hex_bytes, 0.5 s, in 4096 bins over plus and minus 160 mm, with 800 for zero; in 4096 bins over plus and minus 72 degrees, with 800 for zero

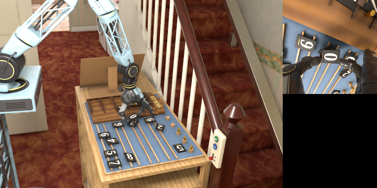R -13 875 1417, 12 99 1, 78 -10 61, 49, tips 0 -38 161, 30 109 170, 0 34 160, -30 96 176. Camera 936, 1 46 89, 100 -3 0

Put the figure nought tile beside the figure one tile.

B8983D8258058259FEC6C800800800800800800800800800800800800
